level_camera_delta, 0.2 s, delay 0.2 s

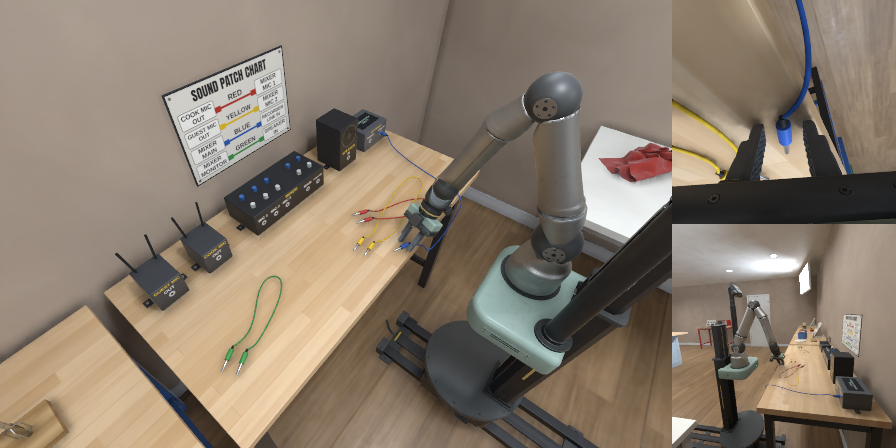R 234 862 695, -43 87 -26, 52 0 -85, 34. Base. Camera 878, 1 74 67, 100 -1 0

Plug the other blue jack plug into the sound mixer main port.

R500499500500500500466 B500500500
